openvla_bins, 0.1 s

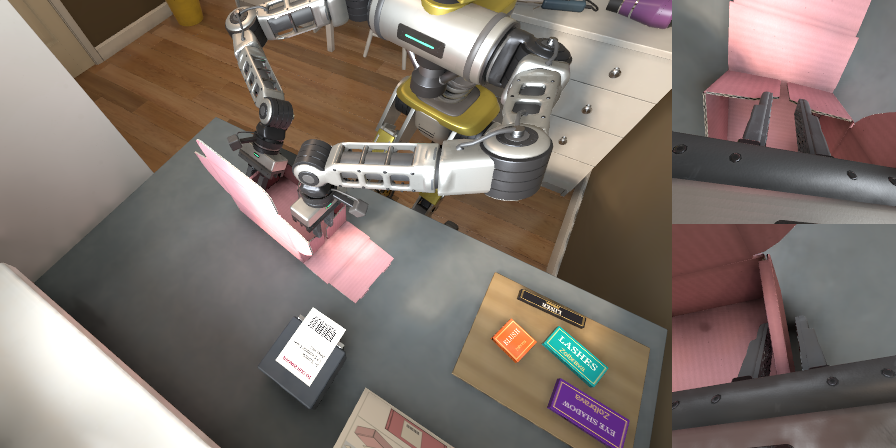R -211 -83 833, -38 78 50, -76 -57 32, 26. L -28 5 718, 3 50 87, -66 66 -36, 26. Base. Camera 1459, -5 -49 -87

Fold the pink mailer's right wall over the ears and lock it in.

128 128 128 128 128 128 60 128 128 128 128 128 128 70 128 128 128
